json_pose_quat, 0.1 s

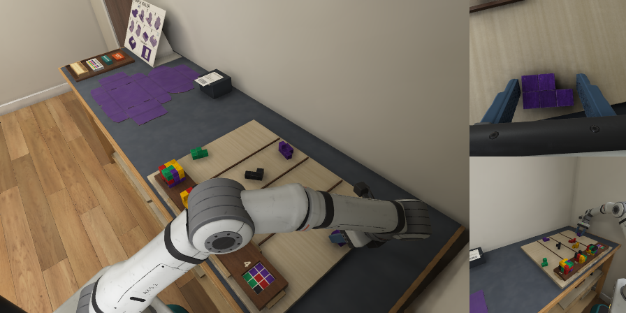R 569 -330 39, 18 47 -87, 93 -37 0, 66. Camera 88 -397 725, 54 49 -69, 62 -78 -6
{"arm": {"position": [0.569, -0.330, 0.039], "rotation": [0.146, -0.799, -0.543, -0.213], "gripper": 0.066}}

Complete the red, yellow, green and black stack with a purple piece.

{"arm": {"position": [0.569, -0.330, 0.037], "rotation": [0.145, -0.799, -0.543, -0.213]}}
